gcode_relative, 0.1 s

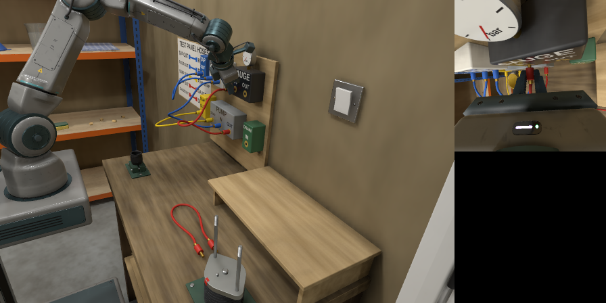R 654 -28 336, 47 43 -77, -3 -87 -50, 15. Camera 128 -888 582, 47 77 -43, 86 -51 5

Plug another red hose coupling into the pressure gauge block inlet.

G91 G1 X1.0 Y0.0 Z0.0 A0.0 B0.0 C0.0 S0.1
